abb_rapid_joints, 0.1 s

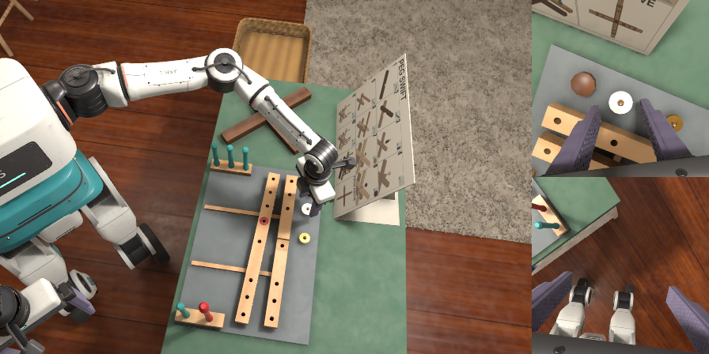R joints 115 21 -92 90 -67 97 -110, 436 -61 328, 0 0 -100, 0 -100 0, 128. L joints 87 69 -106 61 98 -73 -115, 462 586 63, 0 0 -100, 96 -27 0, 54. Torso joints 374. Base. Camera 766 149 1172, -35 31 -88, 63 78 2
T_ROB_R: MoveAbsJ [114.9,21.2,-91.7,90.5,-66.6,96.9,-109.6], vmax, fine, tool0;
T_ROB_R: g_MoveTo 128.0;
T_ROB_L: MoveAbsJ [87.0,68.6,-105.9,60.8,98.4,-73.1,-114.7], vmax, fine, tool0;
T_ROB_L: g_MoveTo 54.2;
Set_torso [373.5];
Set_base [0.0,0.0,0.0];

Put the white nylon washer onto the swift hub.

T_ROB_L: MoveAbsJ [86.8,68.5,-105.9,60.7,98.4,-73.0,-114.2], vmax, fine, tool0;
Set_base [0.1,0.0,0.0];
